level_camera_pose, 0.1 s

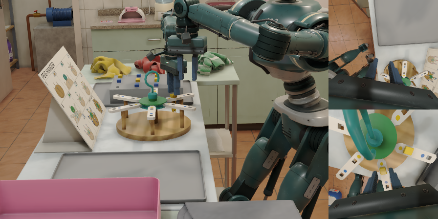R 17 571 1896, -1 100 -1, -50 0 86, 32. L 59 439 1605, 0 100 0, -95 0 30, 30. Base. Camera 697, -1 32 95, 100 3 0
R504643724499600499450500586032 L515610651500600500405500530030 B500500500

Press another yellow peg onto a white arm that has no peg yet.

R504638728499600499458500591032
